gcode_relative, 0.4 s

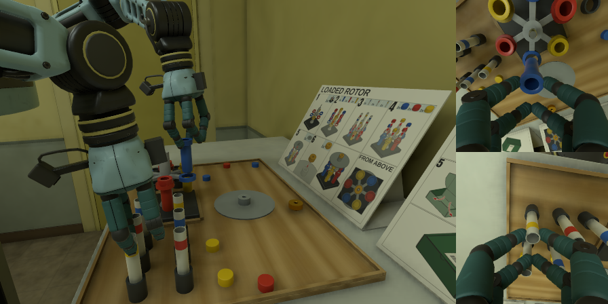R 395 -323 103, 14 2 -99, -14 99 0, 11, tips 19 -13 130, 19 15 131, -19 6 128, -19 -6 128. L 480 -121 183, 13 -7 -99, 49 87 0, 23, tips 18 19 131, 19 -20 131, -19 -7 127, -19 6 127. Base. Camera 449 -638 301, 19 94 -28, 98 -21 -3

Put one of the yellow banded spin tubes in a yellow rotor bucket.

T1 G91 G1 X0.0 Y0.0 Z0.0 A0.0 B0.0 C0.0 S0.0
T2 G91 G1 X0.0 Y0.1 Z-21.9 A0.1 B0.8 C0.0 S8.3
T2 M100 (thumb) 0.0 -1.9 -1.3
T2 M100 (index) 0.0 3.0 -2.0
T2 M100 (middle) 0.0 2.3 -1.7
T2 M100 (ring) 0.0 -2.3 -1.2
